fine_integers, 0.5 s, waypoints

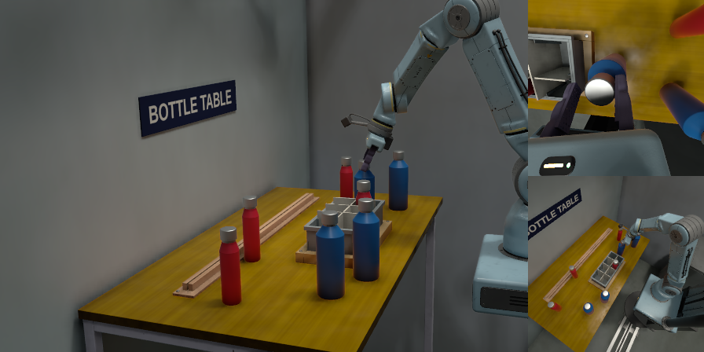R 502 -138 162, 39 10 -91, 25 -97 0, 46. Base. Camera 89 1539 515, 38 -90 -22, -92 -38 -4
50156,-13754,16247,-30000,-3887,-6393,4640,0,0,0

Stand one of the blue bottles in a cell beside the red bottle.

50157,-13762,16239,-30033,-3758,-6400,0,2,27,0
